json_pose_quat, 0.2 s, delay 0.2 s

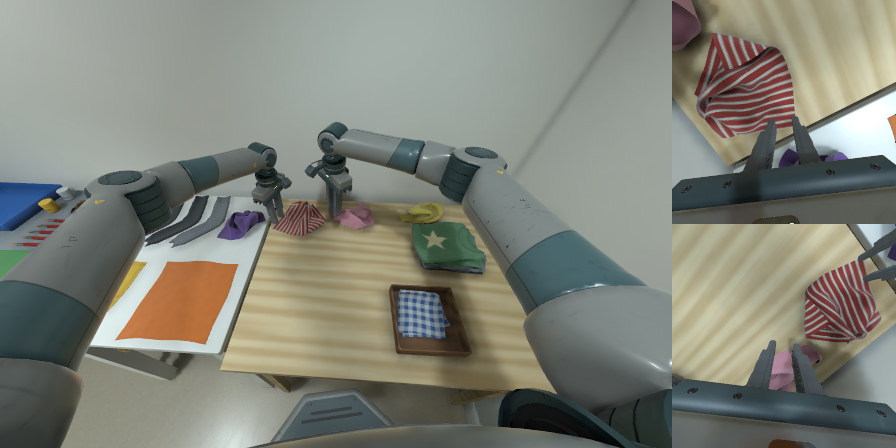R 710 -67 117, 0 1 -100, 90 45 1, 28. L 761 144 48, -1 0 -100, -86 50 1, 28. Base. Camera 137 -9 659, 68 -8 -73, -11 -99 0
{"right": {"position": [0.710, -0.067, 0.117], "rotation": [0.000, -0.526, -0.850, -0.003], "gripper": 0.028}, "left": {"position": [0.761, 0.144, 0.048], "rotation": [0.003, 0.499, -0.867, -0.001], "gripper": 0.028}, "base": [0.000, 0.000, 0.000]}

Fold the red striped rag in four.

{"right": {"position": [0.692, -0.091, 0.122], "rotation": [0.010, -0.558, -0.830, -0.022]}, "left": {"position": [0.765, 0.144, 0.024], "rotation": [0.001, 0.486, -0.874, -0.001]}, "base": [0.000, 0.000, 0.001]}
